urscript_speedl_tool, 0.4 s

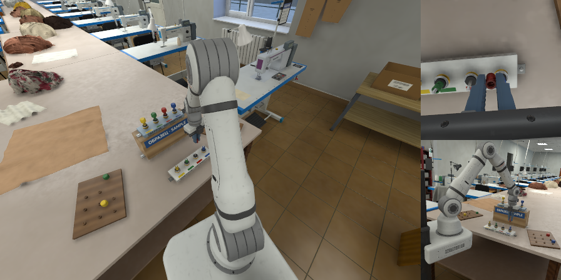R -74 614 582, 1 100 0, 71 -1 71, 13. Base. Camera 730, 0 73 69, 100 0 0

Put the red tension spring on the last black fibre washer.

speedl(in_tool([-0.068, -0.094, 0.025, 0.00, 0.00, 0.00]), a=5)
rq_move(238)
set_base([0.000, 0.000, 0.000])
